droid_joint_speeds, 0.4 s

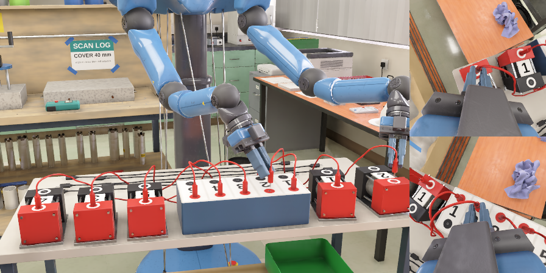R joints -21 46 60 10 -67 -15, 761 82 979, 53 37 -77, 57 -82 0, 13. L joints 28 52 49 34 -79 -58, 757 439 979, 55 -32 -77, -50 -87 0, 13. Torso joints 657. Base. Camera 1793 -228 1399, -95 14 -29, 15 99 -1

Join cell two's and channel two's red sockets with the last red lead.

[0.01, 0.00, -0.05, 0.02, 0.02, -0.01, 1.00, -0.01, 0.01, -0.09, 0.01, 0.07, -0.04, 1.00, 0.000, 0.000, 0.000, 0.000]
